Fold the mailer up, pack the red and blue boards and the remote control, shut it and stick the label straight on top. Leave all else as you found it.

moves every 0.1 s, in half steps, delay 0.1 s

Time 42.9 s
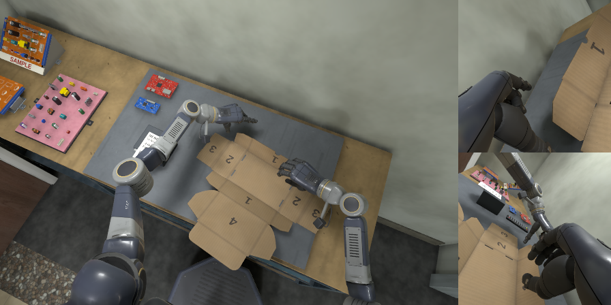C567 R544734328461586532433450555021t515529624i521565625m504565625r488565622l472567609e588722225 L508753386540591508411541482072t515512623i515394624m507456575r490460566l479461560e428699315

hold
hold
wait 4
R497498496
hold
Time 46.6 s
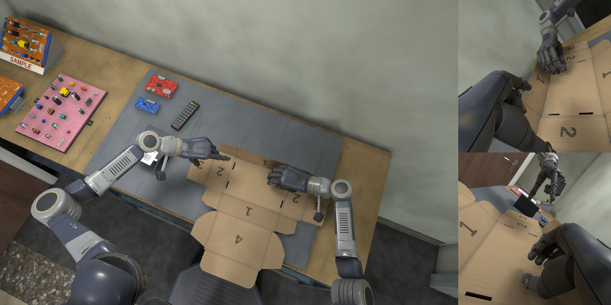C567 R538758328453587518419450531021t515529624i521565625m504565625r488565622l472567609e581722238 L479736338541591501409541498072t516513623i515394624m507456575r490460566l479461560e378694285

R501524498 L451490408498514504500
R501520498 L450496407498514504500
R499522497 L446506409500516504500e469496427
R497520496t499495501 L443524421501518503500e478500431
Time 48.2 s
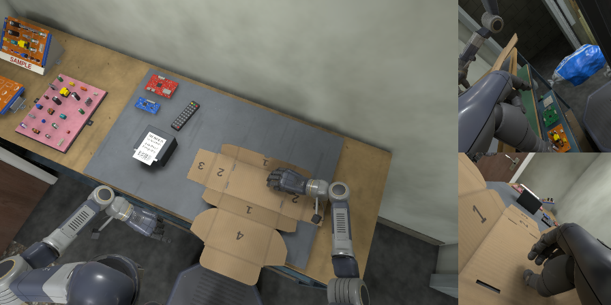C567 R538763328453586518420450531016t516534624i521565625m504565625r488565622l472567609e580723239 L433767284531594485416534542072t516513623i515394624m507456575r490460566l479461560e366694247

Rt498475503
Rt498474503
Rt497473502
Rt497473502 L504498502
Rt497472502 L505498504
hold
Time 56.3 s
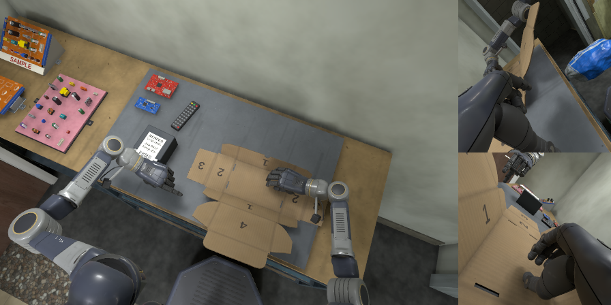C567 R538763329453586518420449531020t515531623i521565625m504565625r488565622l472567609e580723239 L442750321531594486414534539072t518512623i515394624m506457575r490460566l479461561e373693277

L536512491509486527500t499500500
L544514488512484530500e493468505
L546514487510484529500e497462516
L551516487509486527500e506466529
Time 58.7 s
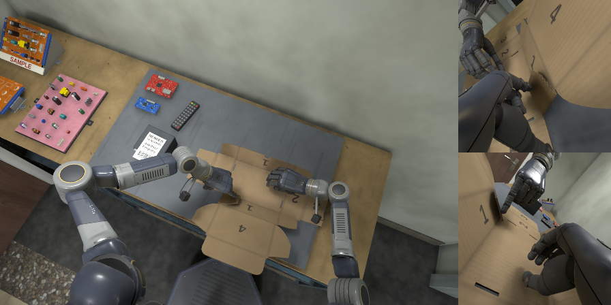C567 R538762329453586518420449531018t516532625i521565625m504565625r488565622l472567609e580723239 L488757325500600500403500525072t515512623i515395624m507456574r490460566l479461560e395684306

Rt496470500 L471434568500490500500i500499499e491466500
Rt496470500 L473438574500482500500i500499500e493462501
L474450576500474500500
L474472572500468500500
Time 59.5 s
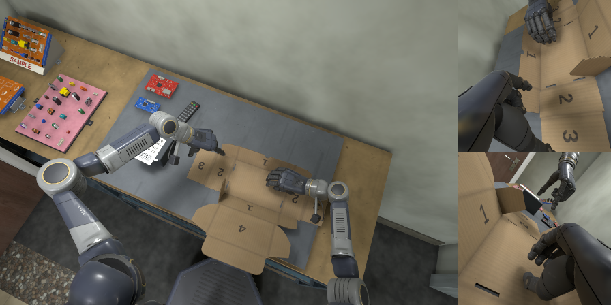C567 R538763329453586518420449531020t515531623i521565625m504565625r488565622l472567609e580723239 L476742355500600499401500488072t515512623i516394624m507456574r490460566l479461560e393676306

L524524569502466501500
L529538545500474500500e536506522
Rt497471503 L526554515500480500500
L521568488502484501500
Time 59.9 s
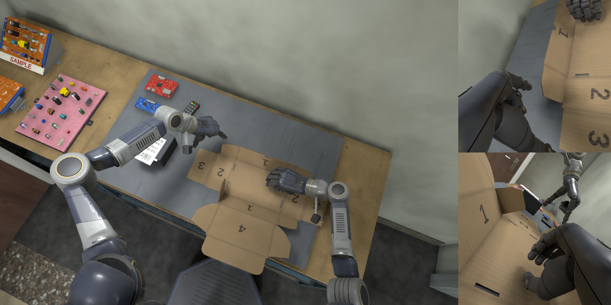C567 R538763329453586518420449531020t516531623i521565625m504565625r488565622l472567609e580723239 L480749367500600499406500466072t515512623i516394624m507456574r490460566l479461560e401678311

L517574470502488501500
L504550464
L492518461500504500500e481500489
L483494452500518500500e472492484
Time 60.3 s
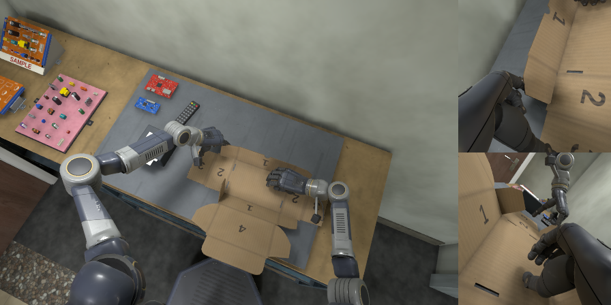C567 R538762329453586518420449531019t515531624i521565625m504565625r488565622l472567609e580723239 L482761362500600500409500459072t515512623i515393623m507456574r490460566l479461560e399681309

L482482449500526500500e469498481
L496480454500532500500i500501500
L511484459500536500500
Rt497470501 L531488468499538502500
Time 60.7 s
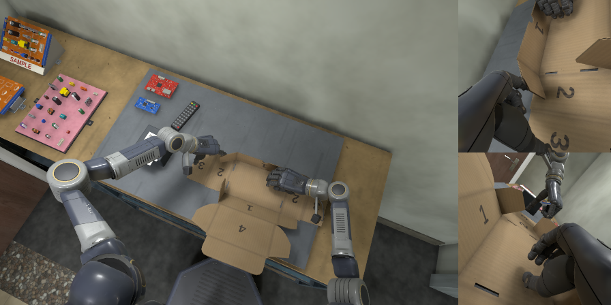C567 R538762329453586518420449531019t515531624i521565625m504565625r488565622l472567609e580723239 L479758352500600500402500478072t515512623i515395624m507456574r490460566l479461560e394682306

L545490480499538502500i501500500
L557496492500536500500
L564500506500534500500e569512536
Rt496470501 L564506520500532500500i501498499
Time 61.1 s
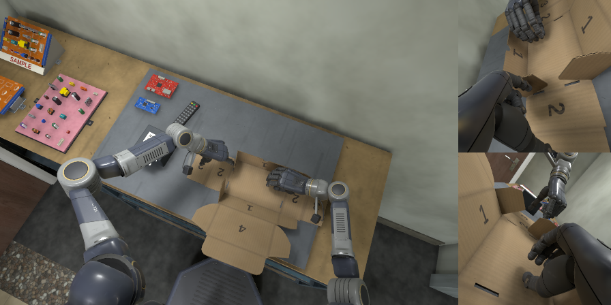C567 R538762329453586518420449531019t515531624i521565625m504565625r488565622l472567609e580723239 L489756348500600500400500506071t515512623i515396624m507456574r490460566l479461560e405685312

L557512530500528500500
L547516532500518500500
L534516530500510500500i500499500
L519510516i500502501
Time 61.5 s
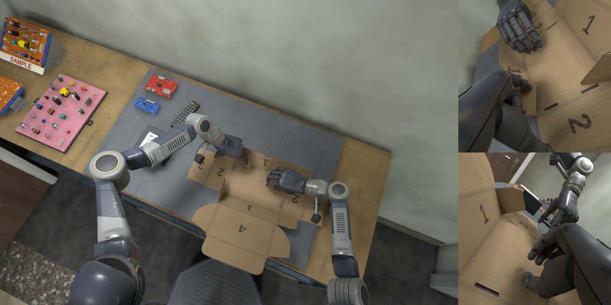C567 R538762329453586518420449531019t516531623i521565625m504565625r488565622l472567609e580723239 L501759354500600500403500524071t515512623i516395623m507456574r490460566l479461560e421690317

L503502504i500504501
L478488490502496501500i500506501
L455472478502494501500i499506501e437480487
Rt496469501 L441456471500492500500i499505501e422466482
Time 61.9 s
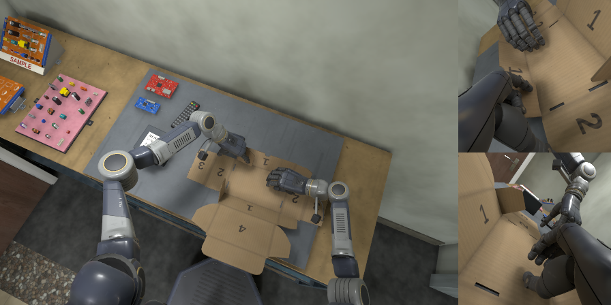C567 R538763329453586518420449531019t515531623i521565625m504565625r488565622l472567609e580723239 L500759355500600500403500524070t515512623i516399624m507456574r490460566l479461560e419689316

L436446467500492500500i499499501e420460477
L439436470500492500500i500493499
L439436475499494502500i500493498
L428450487497494501500
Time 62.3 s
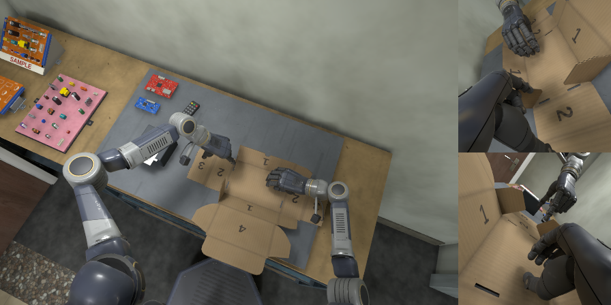C567 R538762329453586518420449531020t515530623i521565625m504565625r488565622l472567609e580723239 L485745348500600501402500518070t515512623i515398625m507456574r490460566l479461560e398679309

Rt497470502 L419466498498494499500i500496499e443484461
L426480506500496500500e458488468
L441492507499496502500e473494478
L469498505e487498489
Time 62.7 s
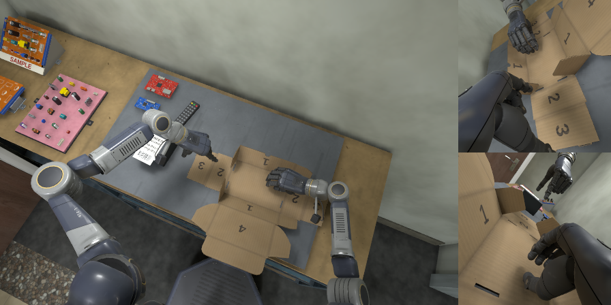C567 R537762329453586518420449531020t515530623i521565625m504565625r488565622l472567609e580723239 L468738348500600501401500514071t515512623i515396624m507456574r490460566l479461560e387677302

hold
hold
hold
hold
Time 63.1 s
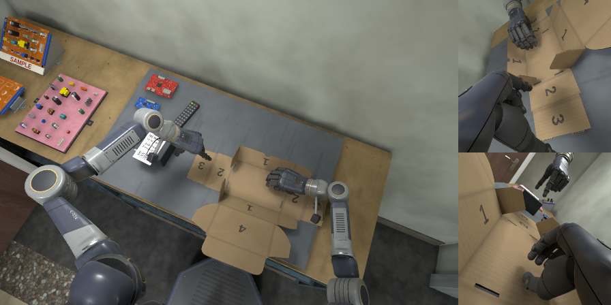C567 R538762329453586518420449531020t515530623i521565625m504565625r488565622l472567609e580723239 L465738348500600500401500513071t515512623i515396624m507456574r490460566l479461560e387676301

L500524509500496491500t500492502i500503501
Rt497471502 L500552518500492482500t500484501i500512501
L498574521497490479500t500484499e504574487
Rt497471503 L499582524498490477500t500488495i500511497e511576486
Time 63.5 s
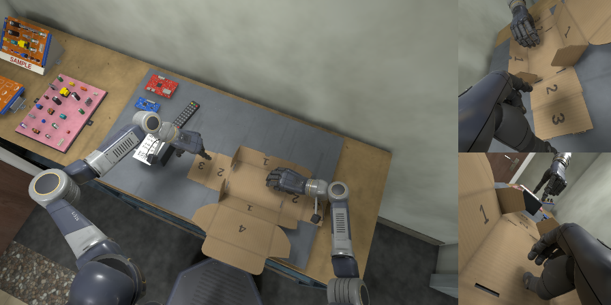C567 R538762329453586518420449531020t515530623i521565625m504565625r488565622l472567609e580723239 L465744350506600500401506510062t515505624i515400626m507456574r490460566l479461560e387683300

Rt497472503 L503578517499492484500t500490490i500510489e516566490
L505566504499496493500t500489484i500513482e516548494
L504554500501500498500t501490487i501511486e514530498
Rt497471501 L504542500t499497497i500502499
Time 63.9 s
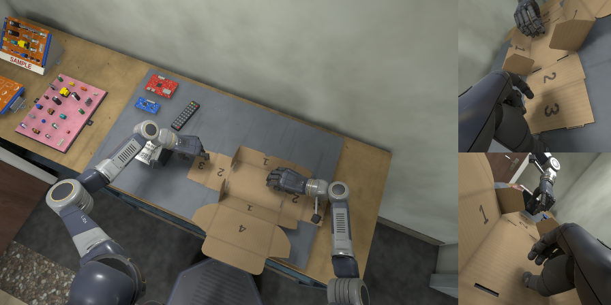C567 R538762329453586518420449531019t516531625i521565625m504565625r488565622l472567609e580723239 L466762353519598498402519505032t516486612i516421612m507456574r490460566l479461560e390698297

L504532500t500489497i501509499m500500497r500499498l500500498
L505524498t500499499i500500499m499500500r500499500l500500499
L508514497t500492497i501509495m500500499r500500499l500500499
L512506494t501502499i500498498m500500502r500500501l500500501
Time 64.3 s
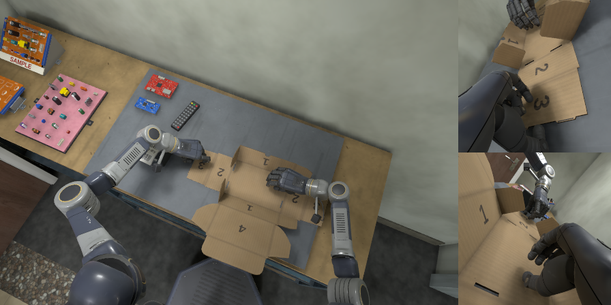C567 R538762329453586518420449531019t515531624i521565625m504565625r488565622l472567609e580723239 L466768354519598499402519505023t515480607i516426609m506456573r490459565l479461559e392701297

L516506494t501502500m500500501
Rt497471501 L516504494r500500501
L512504494t502501500i500498500
L510504494499500497500
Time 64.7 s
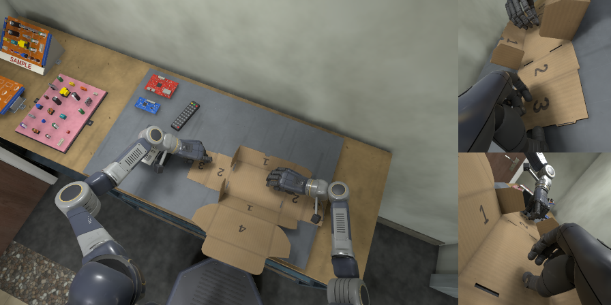C567 R538762329453586518420449531019t515531624i521565625m504565625r488565622l472567609e580723239 L468768353518598499402518505026t515482607i516425608m506456574r490460566l479461560e392701298

Rt497471501 L509500495499496493500
L506494496498494486500t503499500
L506486496499492479500t504499500
L508478497500490478500
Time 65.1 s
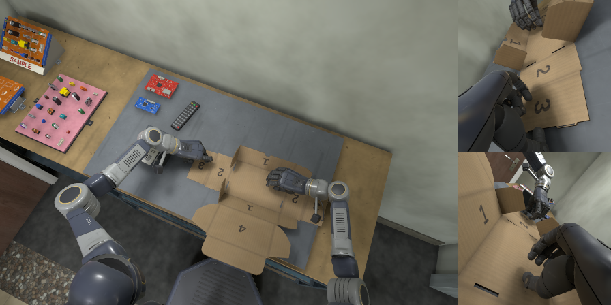C567 R538762329453586518420450531019t516531623i521565625m504565625r488565622l472567609e580723239 L468767354525597500403525502028t515483607i516425608m506456574r490460566l479461560e391704294

L509474495500488478500t503498499
L512470493501488474500e489524468
L517468493501486471500t503497498
Rt496472501 L522464491501486470500t503496498
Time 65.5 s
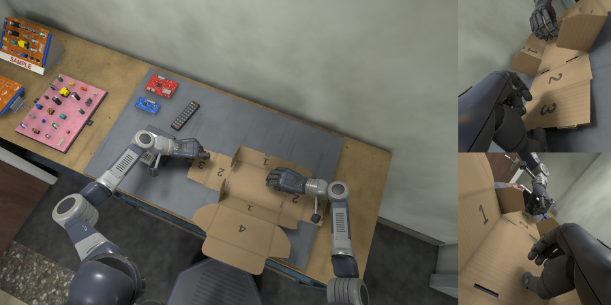C567 R538762329453586518419450531020t516530623i521565625m504565625r488565622l472567609e580723239 L468762354541591504409541493028t516484607i516425608m506456574r490460566l479461560e388710287

L531460486502486468500
L539460483502488468500
Rt497473502 L546466482502494472500
Rt497474502 L543474485502498481500t503500500e510522485
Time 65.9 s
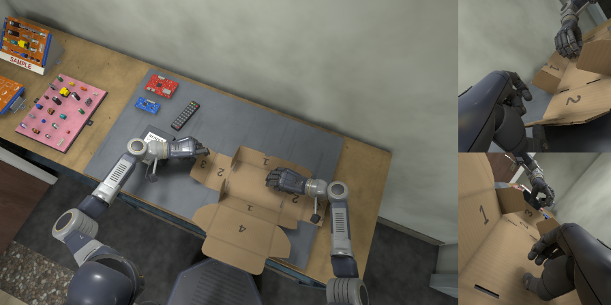C567 R537762329453586518419450531020t515530623i521565625m504565625r488565622l472567609e580723239 L473752353560580511422561486023t517479605i516425608m506456574r490460566l479461560e389717279

Rt498473502 L515488496500502500500t502502501e493490505
L483500507498504519500
Rt498472503 L463514513496508527500t500502501
L458528513496510527500t499502501
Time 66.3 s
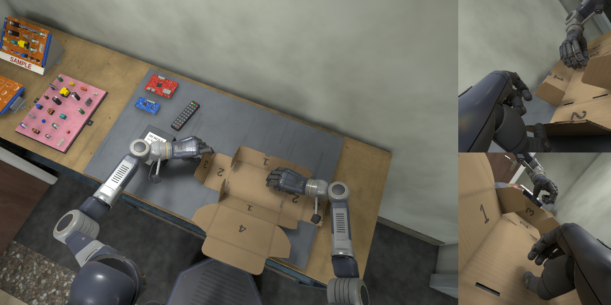C567 R538763329453586518420449531019t516531623i521565625m504565625r488565622l472567609e580723239 L473750353556582509419557488025t519480606i516425608m506456574r490460566l479461560e387712283

L463540513498508519500t498501501
L471544510498506513500
L484528506t498500500e506496510
Rt497471502
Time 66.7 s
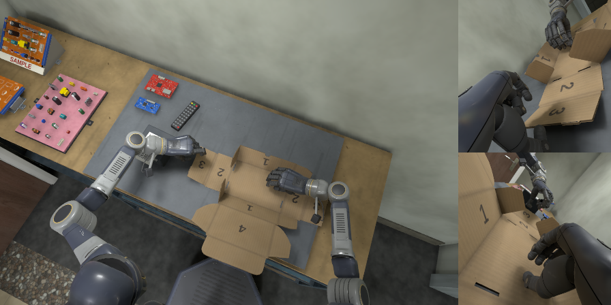C567 R538762329453586518420449531019t516531623i521565625m504565625r488565622l472567609e580723239 L465759355545589504411546491026t517482607i516425608m506456574r490460566l479461560e388710287

hold
hold
L507522499
L513540495501498498500
